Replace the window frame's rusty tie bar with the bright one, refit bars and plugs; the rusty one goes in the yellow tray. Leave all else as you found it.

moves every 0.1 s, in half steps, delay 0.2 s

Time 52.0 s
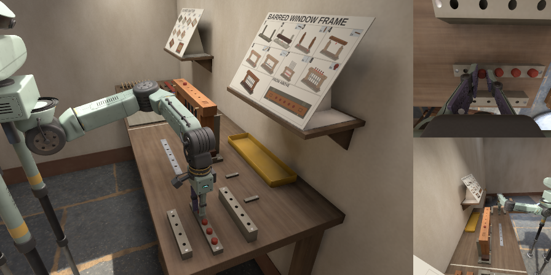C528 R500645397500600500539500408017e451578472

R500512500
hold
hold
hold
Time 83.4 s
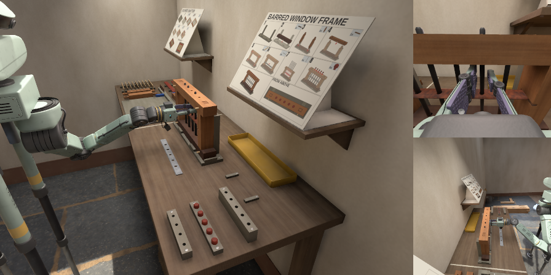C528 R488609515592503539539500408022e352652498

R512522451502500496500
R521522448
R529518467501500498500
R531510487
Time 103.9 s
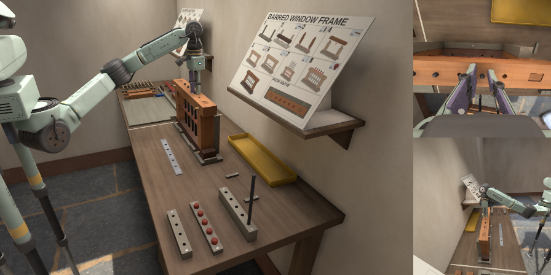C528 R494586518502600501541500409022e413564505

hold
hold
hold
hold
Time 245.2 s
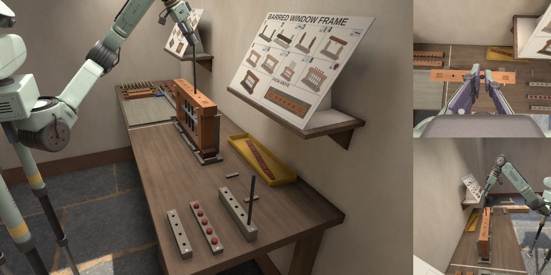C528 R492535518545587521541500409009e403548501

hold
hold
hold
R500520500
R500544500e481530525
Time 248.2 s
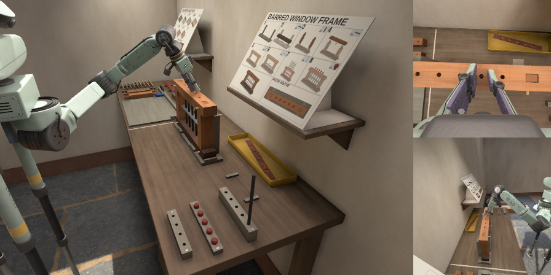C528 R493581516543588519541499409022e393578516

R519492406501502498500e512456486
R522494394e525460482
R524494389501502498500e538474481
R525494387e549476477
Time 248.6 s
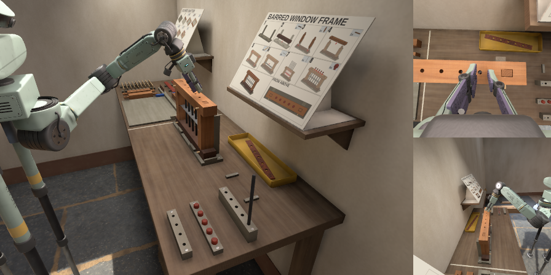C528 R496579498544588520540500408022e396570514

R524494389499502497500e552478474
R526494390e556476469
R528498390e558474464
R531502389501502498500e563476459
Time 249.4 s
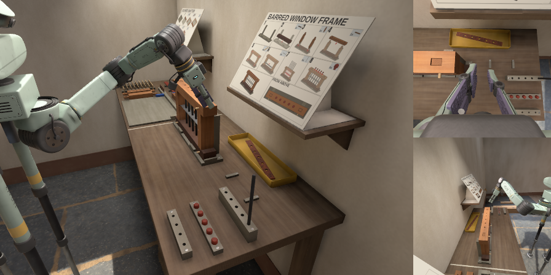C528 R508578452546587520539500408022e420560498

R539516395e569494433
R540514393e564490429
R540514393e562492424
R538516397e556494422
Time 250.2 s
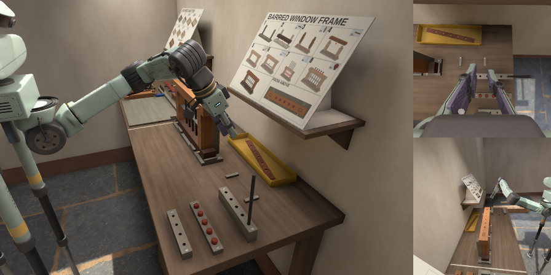C528 R524585408546587520539500408022e447558467

R539522401e537510405
R540526408e531516409
R535528430e523516429
R526526452
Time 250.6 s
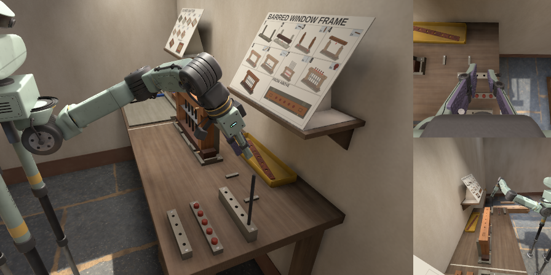C528 R532589387546587520539501408022e455560447

R515516478
hold
hold
hold
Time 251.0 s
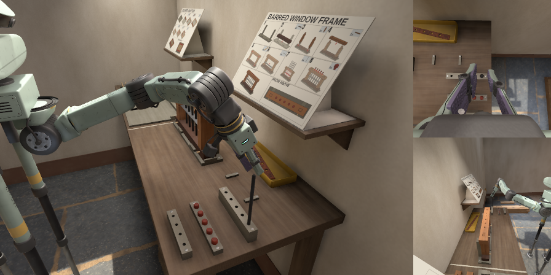C528 R536592381546587519539500408022e457562440

R502512501
R501524503
R501528503
R499526502
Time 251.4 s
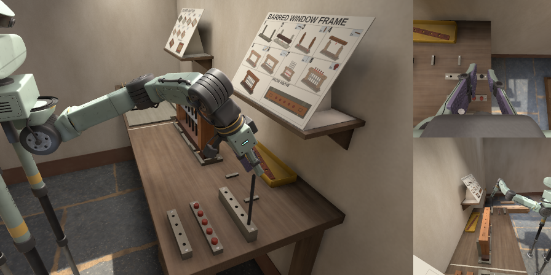C528 R536595381546586519539500408022e457564441

R498516499
hold
R500500500
R500500500500500500478
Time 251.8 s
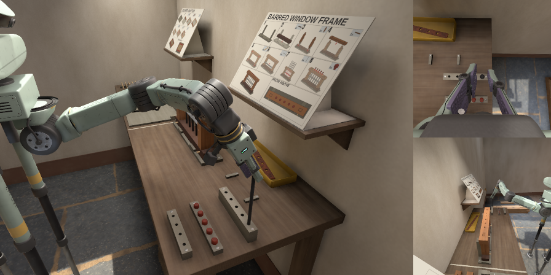C528 R536598381546586519539500408022e457565442

hold
hold
hold
hold
hold
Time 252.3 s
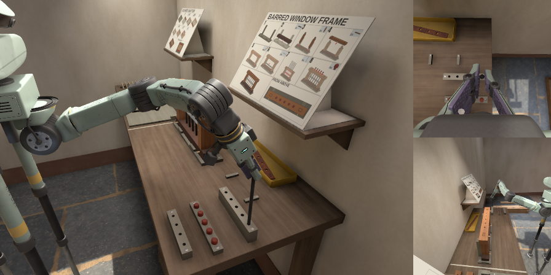C528 R536598381546586519539500408010e457565442

hold
hold
hold
hold
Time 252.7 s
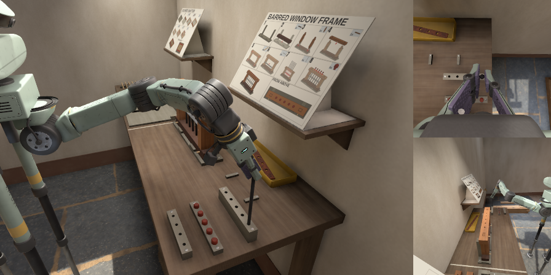C528 R536598381546586519539500408009e457565442

R500496500
R500492500
R499486497
R499478497
R500464500
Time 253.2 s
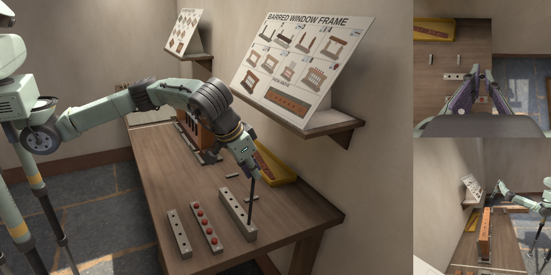C528 R536597381546587519539500408009e457565441

R499448502e490472487
R497438507e486466492
R492434518e486468503
R483436547e482470534
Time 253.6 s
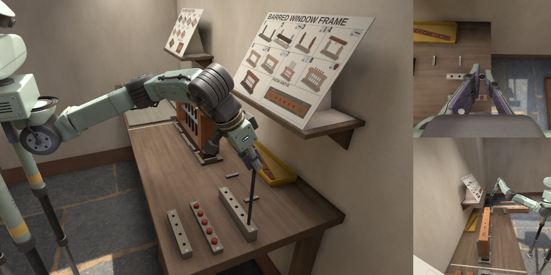C528 R536587382546587519538500408009e456560439

R474440574500502500500e476470564
R469440591500504500500e469472580
R465438596e466472577
R465438596500502500500e461474573
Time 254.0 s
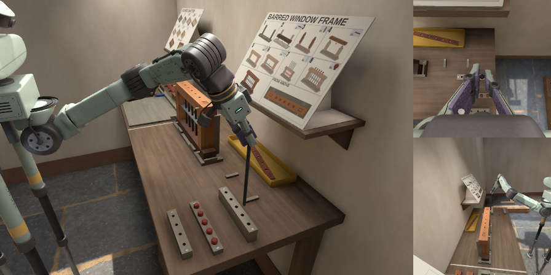C528 R531575395547586518537499407009e451554450

R467438595502502501500e459476567
R466436598502502501500e456476564
R465436596500502500500e456478560
R465438596500502500500e453482556
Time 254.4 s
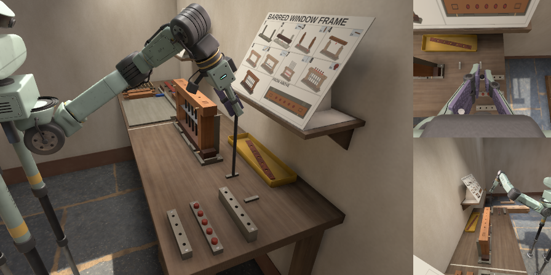C528 R524562414547586518535500406009e442549465

R467438595500502500500e454482548
R467438597502504501500e454482544
R467438597e455482540
R465438594500502500500e457484536
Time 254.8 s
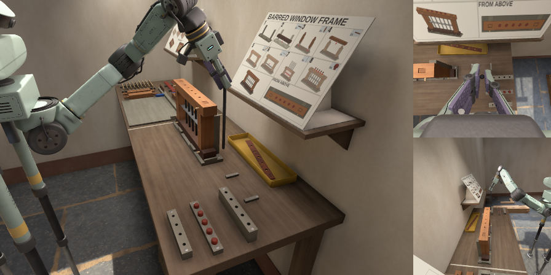C528 R517549434548586516533500406009e432545476

R467436597500502500500e457484532
R466442598e458486528
R469450600e460488524
R472460605e461494527
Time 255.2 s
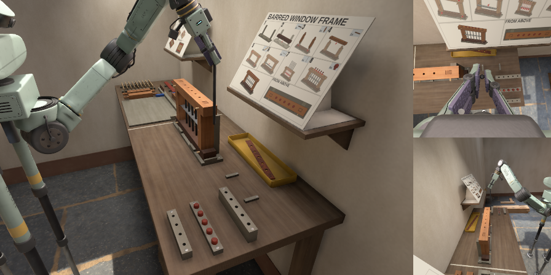C528 R510536454548587515531500405009e424542483

R474470610e463498528
R475482613e463504532
R478494616500498500500e467508532
R479500615500496500500e468510530
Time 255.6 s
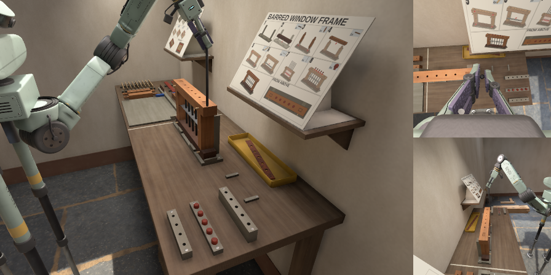C528 R504530477548587516531500405009e416542489

R477504607e471512527
R479508587e474512526
R483508562
R490506530
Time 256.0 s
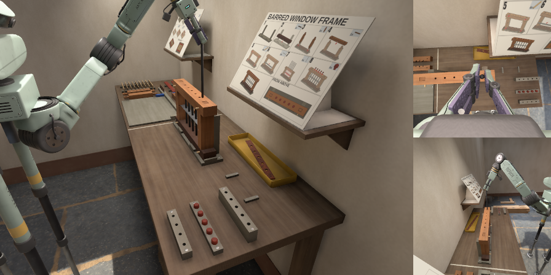C528 R499530499547587516533499406009e410544495

hold
hold
hold
hold
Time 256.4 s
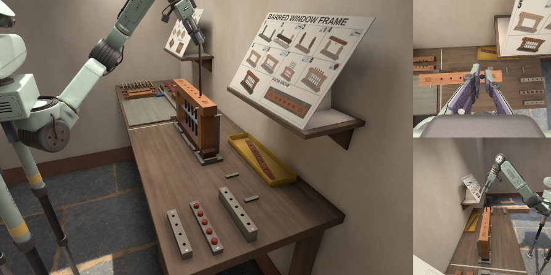C528 R498531503547587516533500406009e408545496

hold
R498500504
R497502507
R495502511
R495502511
R495502511
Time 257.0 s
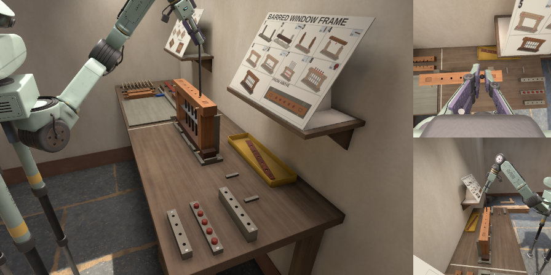C528 R498532504547587516533500406009e408545497

R496502509
R498504506
R497506501
R498508499
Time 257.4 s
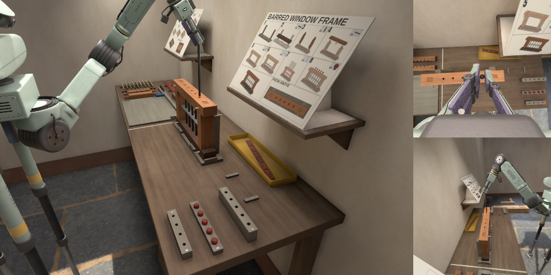C528 R497532506547587516533500406009e407546498

R500510500
R499512502
R500510500
R500506500
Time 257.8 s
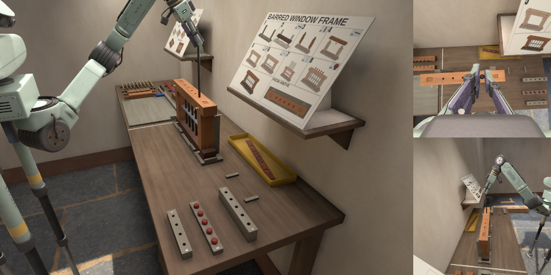C528 R497534506547587516533500406009e407548499

hold
hold
hold
R498520499
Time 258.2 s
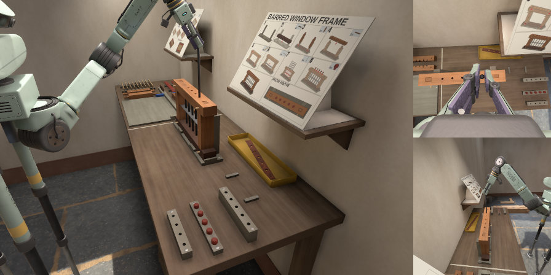C528 R497535506547587516533500406009e406548500

R498544499
R500564500e483540532
R502570501499500502500e481542529
R500574500e483548530
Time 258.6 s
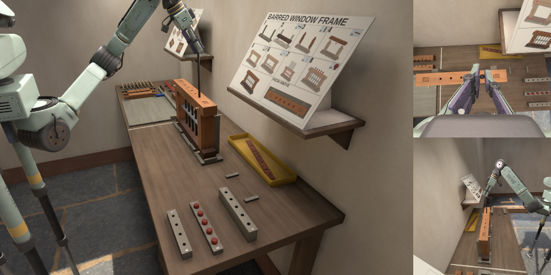C528 R497543506548586517533500406009e404554504

R500576500498500504500e487548527
R500568500e489542521
R500554500e489534517
R498542499
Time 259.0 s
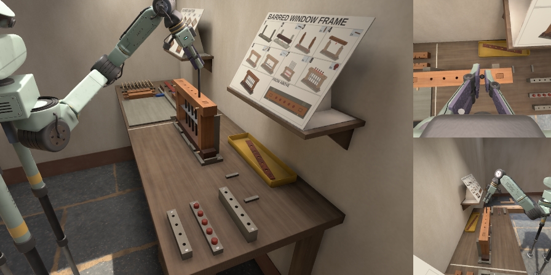C528 R497558506546587516533500406009e401563510

R498534499
R500540500499500502500e479506509
R500554500e472506510
R498564499498500504500e478520512
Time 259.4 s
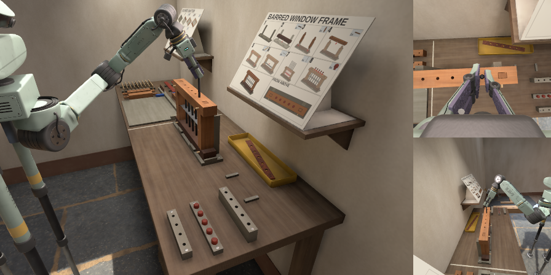C528 R497567506546587516533500406009e398568512

R500568500e488536514
R500560500e493534512
R500544500499500502513e490526509
R498522499
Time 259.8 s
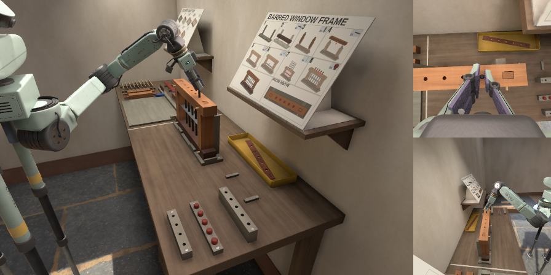C528 R497581506545588516533500406009e395573515

R500510500
hold
R500500500
hold
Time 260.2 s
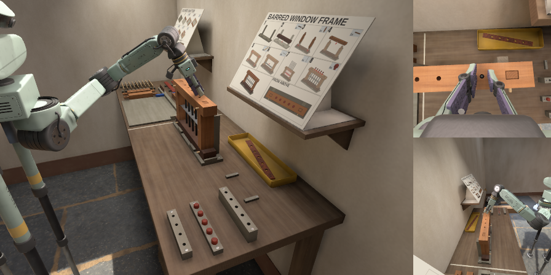C528 R497584506544588516533500406022e394575515

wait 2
R499482497
R497466492499500502505
R490468476496498509500
R483484458493498517500e517466485
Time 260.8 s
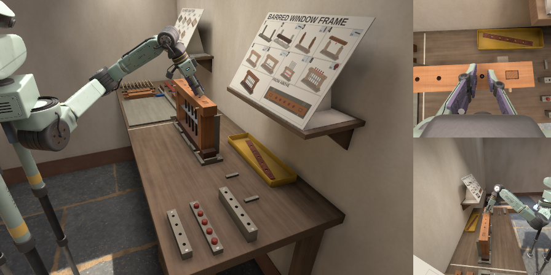C528 R497581506544588516533500406022e395573515

R473498435490496524500e513446479
R465506416489494532500e519446475
R464514403488494534500e535462473
R472524400487496531500e544484477
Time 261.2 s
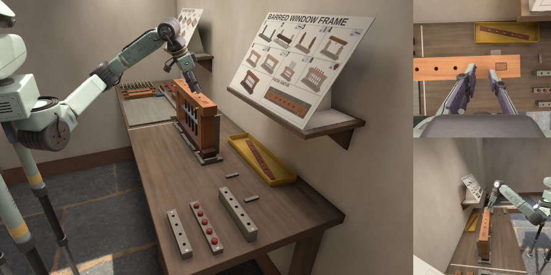C528 R492578495531594511536500407027e399563511

R481540399489498526500e544498482
R492550399492498518500e545508484
R503560404495498513500e545516486
R510564407e545520486
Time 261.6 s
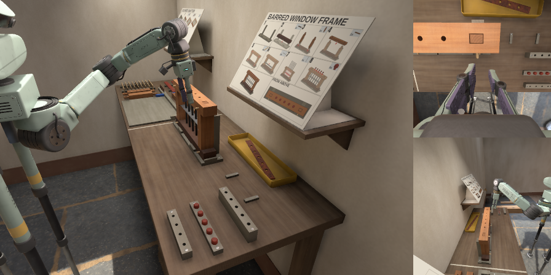C528 R487584475512599505538500408027e407562507

R512568408496500505500e545520484
R513568410e546522482
R514570408497500503500e550522478
R514570408498500504500e555522473
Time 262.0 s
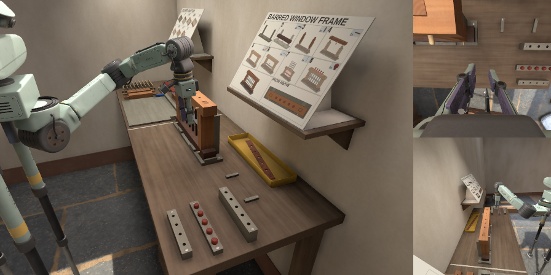C528 R489598456506600503539500408027e417566503

R513566410498500504500e553522470
R512568408497502503500e555524466
R514568408
R514566413497500503500
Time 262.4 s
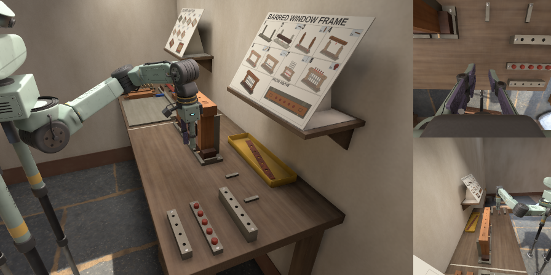C528 R492612437504600502539501408027e429570497

R513568410
R513570410498500504500e556526448
R512574418e548528453
R511576431497500501500e542534457
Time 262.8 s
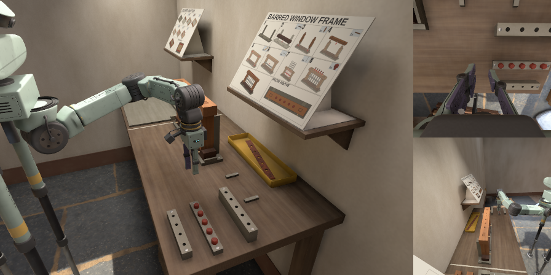C528 R495626418501600501539500408027e440576487

R506568459e525536476
R502552484e509524493
R500530496e501516503
hold
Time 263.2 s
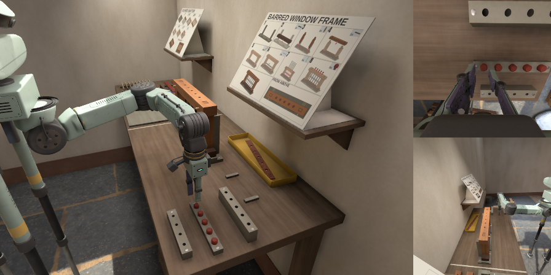C528 R497641406500600500539500408027e446582481

R500500500500500500500
hold
R500502500
R502516501
R502530501500500500484
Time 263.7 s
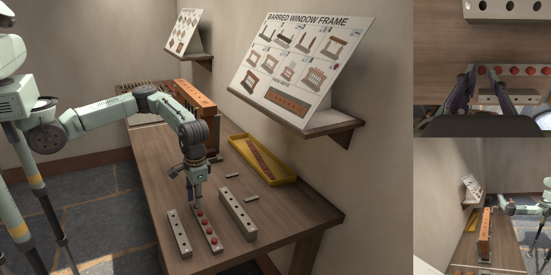C528 R497643406500600500539500408027e446583481

R500526500
hold
R500500500
hold
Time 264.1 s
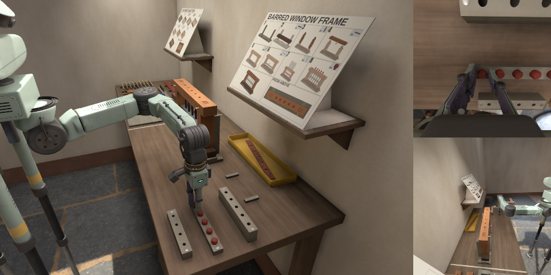C528 R497648406500600500539500408020e447586481

hold
hold
hold
R499478502
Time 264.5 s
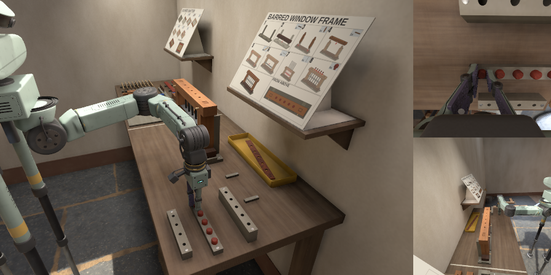C528 R497648406500600500539500408017e447586481

R500456504
R498438514e487466510
R495434528500500500500e480462518
R492428555501500498500e463460537
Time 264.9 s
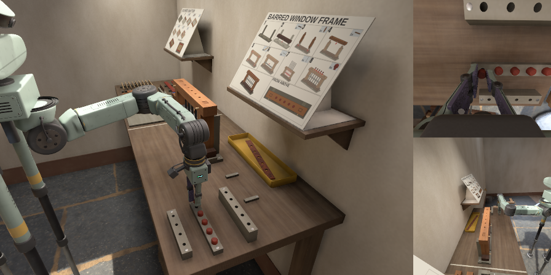C528 R497640407500600500539500408017e446582482

R488426577501500498500
R487426590502500496500
R486428592
R487428590503500499500e444468542
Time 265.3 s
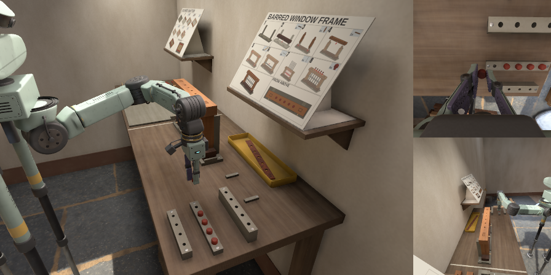C528 R494625421503600500539499408017e436575491

R487428590503500499500e443468537
R487426590503500497500e442470535
R487430590503500497500e447476530
R487428590503500497500e448476526
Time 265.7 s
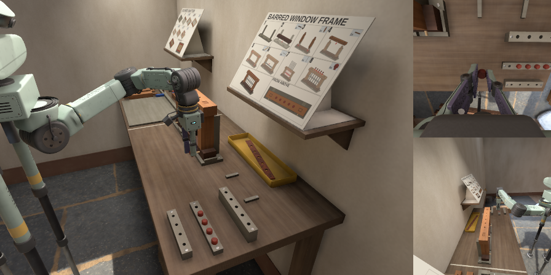C528 R491610440505600501538499408017e424569500

R486426592e450476522
R487428590502500496500e454476518
R488428592e455476514
R486430592503500497500e459478511
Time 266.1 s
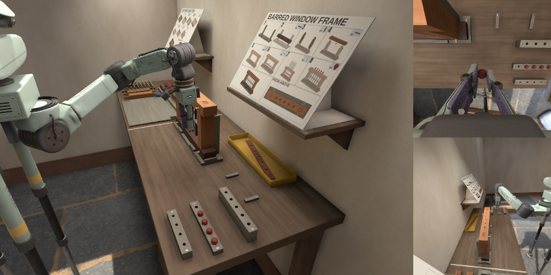C528 R489595459507600502538499408017e414564505

R486434592e464480509
R487446599e466482508
R488462608e466488510
R488482612499500502500e458482507
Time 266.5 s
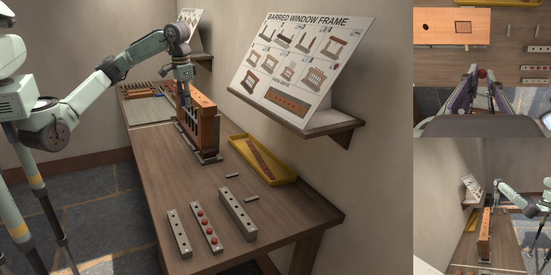C528 R486581479509600503538500408017e405560507

R488494614e463484506
R487500616500498504500e476494505
R489504616500498504500e491506507
R490506619500500504500e498506504
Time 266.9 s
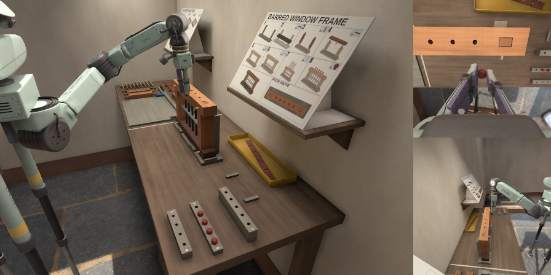C528 R483578502507600502538499408017e399558508

R489506615500500504500e504504500
R489504616500500504500e515502495
R489504615500500504500e526498489
R490506613500500504500
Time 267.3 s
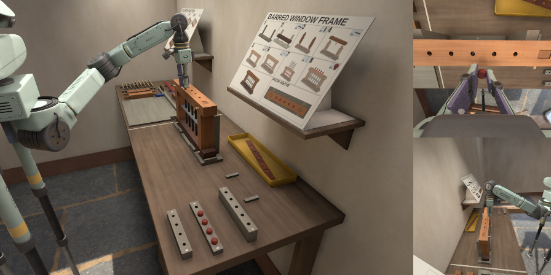C528 R481579527503600500539499408017e400559508

R489504610
R494504588501500503500
R496502561
R500500530
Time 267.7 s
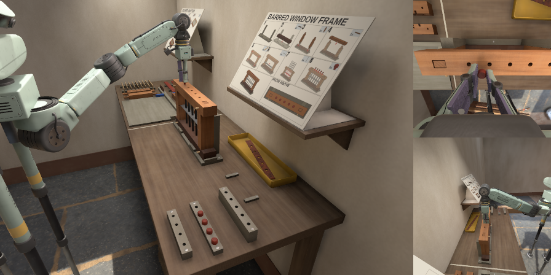C528 R478580548501600498539498408017e410559504

R502500512504500502500
hold
hold
hold
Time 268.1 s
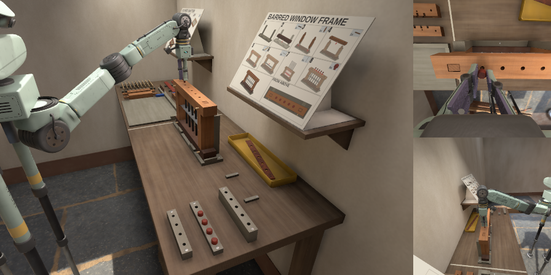C528 R478580552500600500538500408017e415558501

hold
R500502500
R500508500
R500510500
R502512501
R503510499
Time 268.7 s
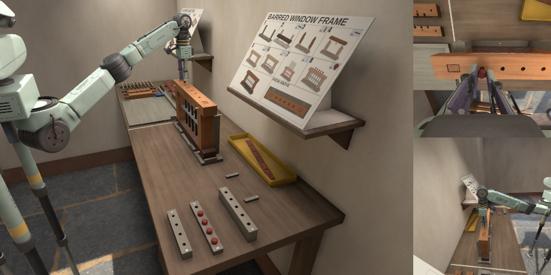C528 R478581552500600500539500408017e414559502

R501508498
R500508500
R500508500
R500510500
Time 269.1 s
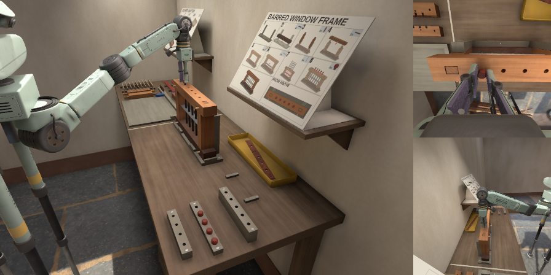C528 R478583552500600500538500408017e412560503

R500512500
R500512500e489500506
hold
hold
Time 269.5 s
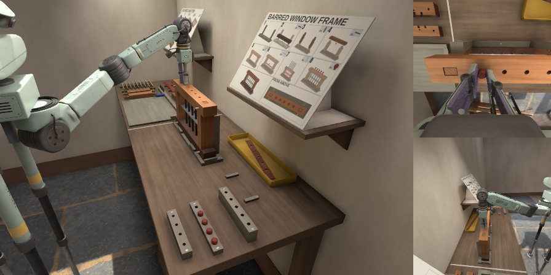C528 R478585552500600500539500408017e411561505

hold
R500500500500500500510
R500500500500500500509
hold
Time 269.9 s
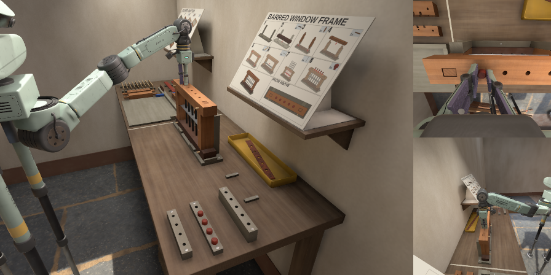C528 R478586552500600500539500408017e410561505

hold
R500498500
R499482497
R499466491
